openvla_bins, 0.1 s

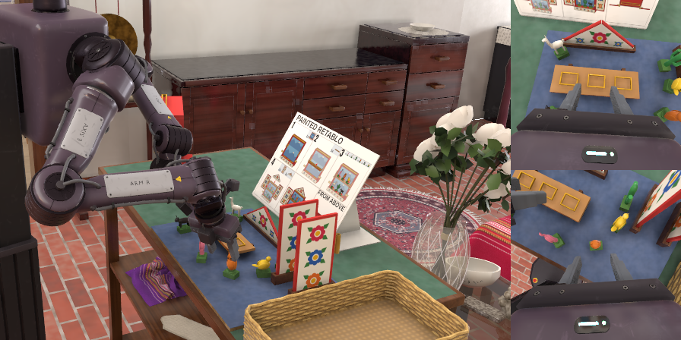R -75 191 1483, 17 72 68, 86 23 -46, 54. L -107 131 1672, 53 62 57, 46 35 -81, 54. Base. Camera 825, 4 -93 -37

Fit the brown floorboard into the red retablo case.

129 131 131 128 128 128 125 128 128 128 128 128 128 124 128 128 128
